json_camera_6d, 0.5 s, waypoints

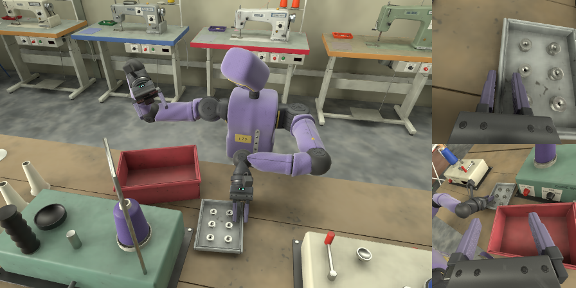R -190 -103 816, 44 80 -40, -90 42 -14, 68. L 72 219 801, -7 96 -28, -100 -5 7, 22. Camera 683, 0 -79 -61
{"right": {"position": [-0.190, -0.103, 0.816], "rotation": [-0.058, -0.422, -0.905, -0.897, 0.419, -0.138], "gripper": 0.068}, "left": {"position": [0.072, 0.219, 0.801], "rotation": [-0.050, -0.283, -0.958, -0.996, -0.053, 0.068], "gripper": 0.022}}

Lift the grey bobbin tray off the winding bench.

{"right": {"position": [-0.190, -0.103, 0.816], "rotation": [-0.057, -0.423, -0.904, -0.898, 0.418, -0.139], "gripper": 0.068}, "left": {"position": [0.073, 0.219, 0.801], "rotation": [-0.051, -0.282, -0.958, -0.996, -0.053, 0.068], "gripper": 0.000}}
